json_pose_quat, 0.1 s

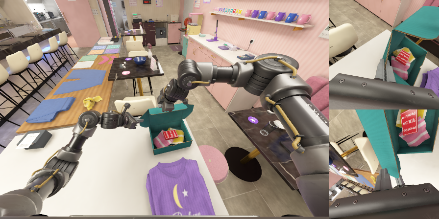R 589 24 328, 42 36 -83, -86 -12 -49, 0. L 580 151 213, 54 -55 -64, -71 -70 0, 2. Base. Head 0 45. Camera 132 0 757, 71 0 -71, 0 -100 0
{"right": {"position": [0.589, 0.024, 0.328], "rotation": [0.287, -0.747, 0.598, -0.054], "gripper": 0.000}, "left": {"position": [0.580, 0.151, 0.213], "rotation": [0.163, 0.836, -0.350, 0.390], "gripper": 0.002}, "base": [0.000, 0.000, 0.000], "head": [0.001, 0.785]}

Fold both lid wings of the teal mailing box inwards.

{"right": {"position": [0.593, 0.015, 0.331], "rotation": [0.285, -0.746, 0.600, -0.048]}, "left": {"position": [0.580, 0.150, 0.213], "rotation": [0.161, 0.836, -0.350, 0.390], "gripper": 0.000}, "head": [0.002, 0.785]}
